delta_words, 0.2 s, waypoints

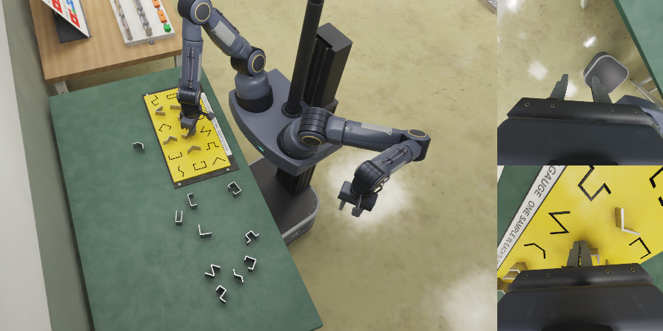R -149 1426 1083, 0 100 0, -32 0 -95, 2. L 412 1260 652, 0 100 0, -91 0 42, 45. Base. Camera 1457, 5 84 54, 100 -6 0

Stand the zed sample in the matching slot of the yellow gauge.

R right 0 tipaway 0 open 11 L right 0 B500500500
